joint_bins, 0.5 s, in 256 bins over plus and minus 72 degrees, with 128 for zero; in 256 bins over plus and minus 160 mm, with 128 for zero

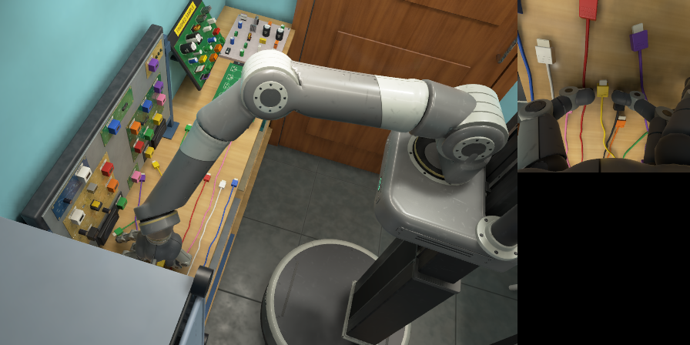R joints -12 80 20 75 -53 35 38, 614 265 809, 5 1 -100, 99 14 5, 24, tips 0 -26 158, 30 124 157, 0 22 160, -30 124 157. Torso joints 982. Base. Camera 342 651 1946, 8 -56 -83, -95 -31 11

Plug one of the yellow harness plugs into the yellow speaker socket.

128 129 128 127 128 128 128 40 128 132 128 128 128 128 128 124 127 128 128 128 128 128 128 128
